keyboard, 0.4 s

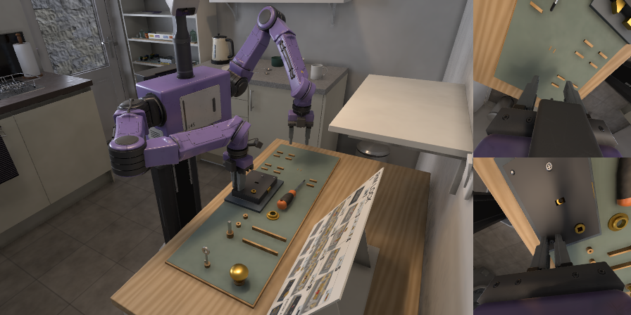R -10 614 872, 0 100 0, 74 0 -68, 15. L 233 562 1094, 0 100 0, -99 0 15, 52. Base. Camera 679, -1 50 87, 100 3 0

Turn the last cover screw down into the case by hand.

R> q1 x15
